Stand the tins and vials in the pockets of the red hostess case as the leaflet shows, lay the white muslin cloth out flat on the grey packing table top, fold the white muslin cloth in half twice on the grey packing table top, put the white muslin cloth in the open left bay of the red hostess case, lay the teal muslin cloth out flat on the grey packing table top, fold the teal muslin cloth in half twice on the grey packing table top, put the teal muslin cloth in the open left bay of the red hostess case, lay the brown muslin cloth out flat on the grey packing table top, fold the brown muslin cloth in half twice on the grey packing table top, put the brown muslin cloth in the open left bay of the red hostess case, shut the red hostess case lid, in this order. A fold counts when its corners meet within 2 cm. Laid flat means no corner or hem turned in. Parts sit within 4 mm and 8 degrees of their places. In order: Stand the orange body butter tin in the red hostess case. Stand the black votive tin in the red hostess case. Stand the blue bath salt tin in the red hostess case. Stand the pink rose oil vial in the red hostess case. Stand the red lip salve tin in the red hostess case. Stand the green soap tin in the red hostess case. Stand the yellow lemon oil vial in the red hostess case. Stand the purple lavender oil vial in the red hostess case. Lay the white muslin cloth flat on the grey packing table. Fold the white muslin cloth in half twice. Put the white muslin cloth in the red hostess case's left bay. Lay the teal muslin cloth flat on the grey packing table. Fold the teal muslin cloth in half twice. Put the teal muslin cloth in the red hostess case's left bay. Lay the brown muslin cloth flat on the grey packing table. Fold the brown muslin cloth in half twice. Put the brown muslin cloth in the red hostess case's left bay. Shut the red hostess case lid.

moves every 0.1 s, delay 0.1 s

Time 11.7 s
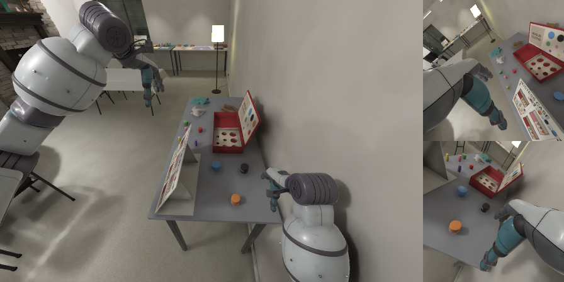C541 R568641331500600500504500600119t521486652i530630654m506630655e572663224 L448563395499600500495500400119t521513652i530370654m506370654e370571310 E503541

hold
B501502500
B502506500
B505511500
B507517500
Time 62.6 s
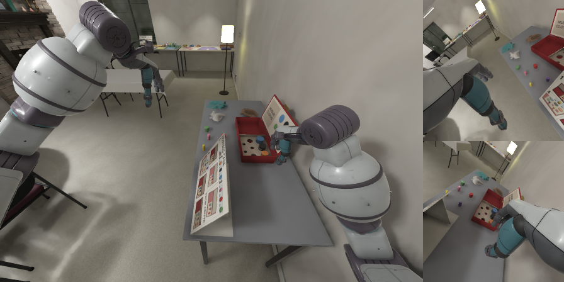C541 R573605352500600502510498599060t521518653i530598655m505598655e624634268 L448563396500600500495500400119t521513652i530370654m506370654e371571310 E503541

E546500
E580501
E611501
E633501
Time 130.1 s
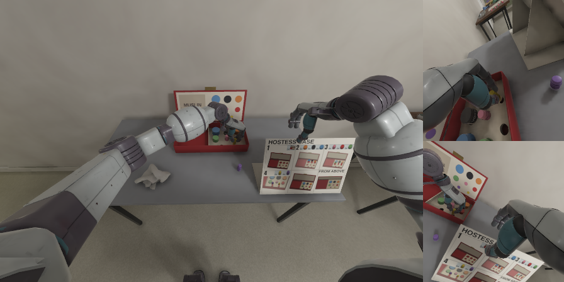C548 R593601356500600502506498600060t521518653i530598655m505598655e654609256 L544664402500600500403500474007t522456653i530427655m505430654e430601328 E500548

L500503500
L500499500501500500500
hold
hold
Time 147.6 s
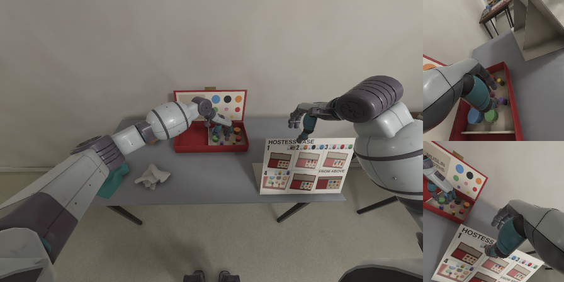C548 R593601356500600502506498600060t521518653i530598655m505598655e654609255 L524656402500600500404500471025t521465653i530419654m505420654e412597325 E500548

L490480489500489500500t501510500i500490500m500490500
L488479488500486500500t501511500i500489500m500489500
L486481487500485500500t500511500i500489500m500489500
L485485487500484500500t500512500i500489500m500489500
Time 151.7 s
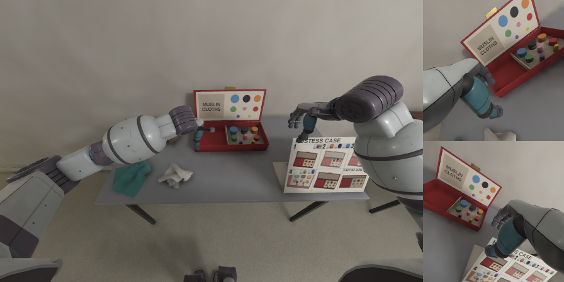C548 R593601356500600502506498600060t521518653i530598655m505598655e654609255 L490635375500600501492500400070t521487653i530397654m506397654e382600304 E500548

B498540500
B498539500
B498538500
B498538500
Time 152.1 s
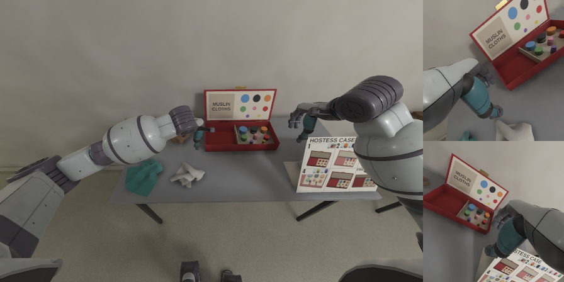C548 R593601356500600502506498600060t521518653i530598655m505598655e655609255 L490635375500600501492501400070t521487653i530397654m506397654e383600304 E500548

B498537500
B498535501
B498532501
B498530500
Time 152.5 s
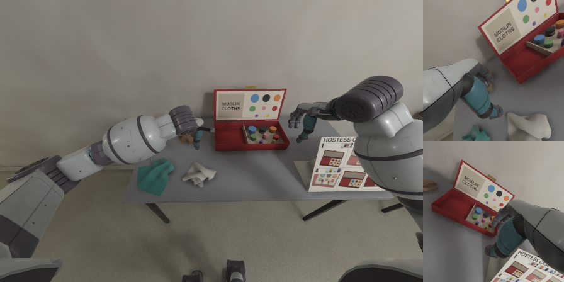C548 R593601356500600502506498600060t521518653i530598655m505598655e655609255 L490635375500600501492500400070t521487653i530397654m506397654e383600304 E500548

B499528500
B499525500
B499522500
B499519500
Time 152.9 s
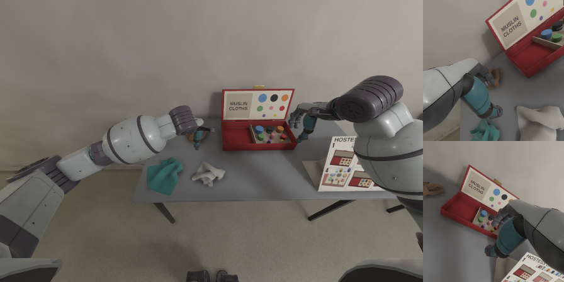C548 R593601356500600502506498600060t521518653i530598655m505598655e653609256 L490635375500600501492501400070t521487653i530397654m506397654e381600304 E500548

L501500500 B499516500
B499512500
B500508500
B500504500
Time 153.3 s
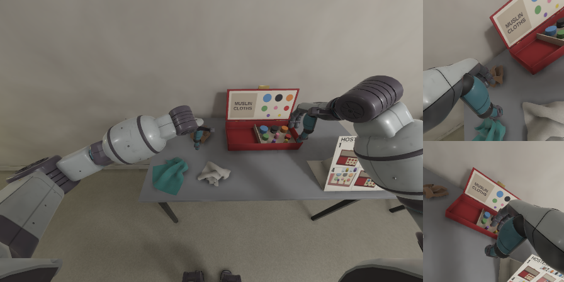C548 R593601356500600502506498600060t521518653i530598655m505598655e654609255 L491635375500600501492501400070t521487653i530397654m506397654e382600304 E500548

hold
hold
hold
hold
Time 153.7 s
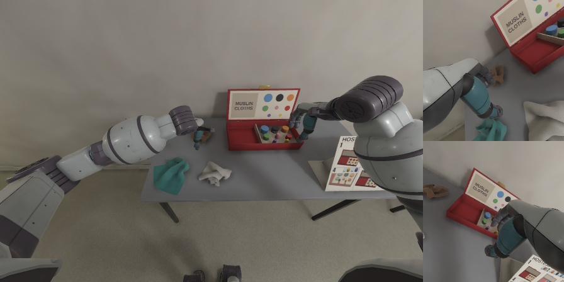C548 R593601356500600502506498600060t521518653i530598655m505598655e654609255 L490635375500600500492500400070t521487653i530397654m506397654e382600304 E500548

hold
hold
Rt500497500i499505501m500494498
Rt500487501i496515502m501475485
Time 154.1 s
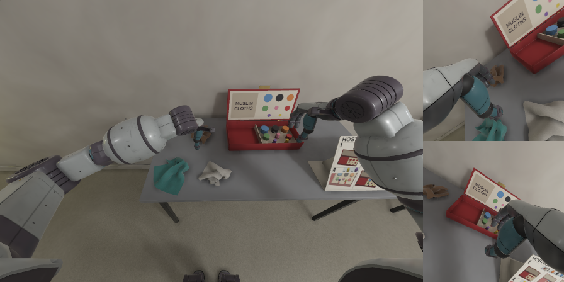C548 R593601356500600502506498600060t521518653i530598655m505598655e654609255 L490635375500600501492500400070t521487653i530397654m506397654e382600304 E500548

Rt500478501i494521501m502460461
Rt501477499i493525497m502467450
Rt501481497m502483461
Rm501496478
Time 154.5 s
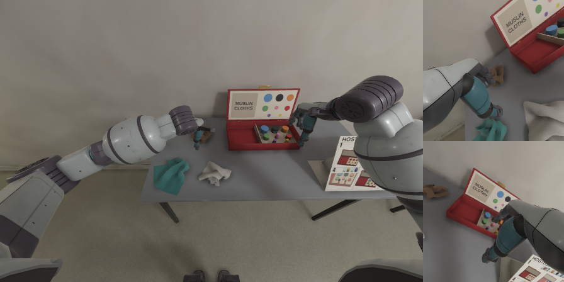C548 R593601356500600502506498600072t521497655i524621656m507559617e654609255 L490635375500600501492500400070t521487653i530397654m506397654e382600304 E500548

Rm501499490
hold
hold
hold
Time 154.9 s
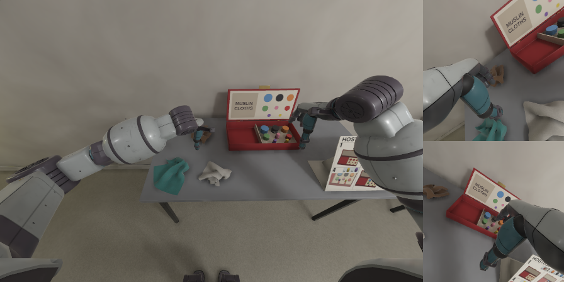C548 R593601356500600502506498600085t522487652i522629653m509555593e654609255 L490635375500600501492500400070t521487653i530397654m506397654e382600304 E500548

R496503499500498500500t500506501i500499500 L498500499500501500500
R491506497500495500500t500509501i500496501 L496500497500502500500
R485510495500492500500t500512501i500493501 L494500496500503500500
R481514493499490500500t499511500i499491501 L492500494500504500500
R476518492499487500500t499511500i499490501 L490500493500504500500
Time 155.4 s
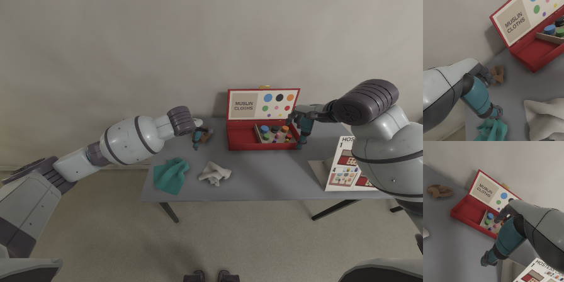C548 R589604355500600502499498600073t522496653i522625654m509555593e654610254 L489635374500600501489501401070t521487653i530397654m506397654e380599303 E500548

R473519492499485500500t500511500i500490500 L488500493500505500500
R471520492500485500500t500511500i500489500 L488500493500505500500
R471520492500485500500t500511500i500489500 L488500492500505499500
R471521492499484500500t500510500i500489500 L488501492500505499500
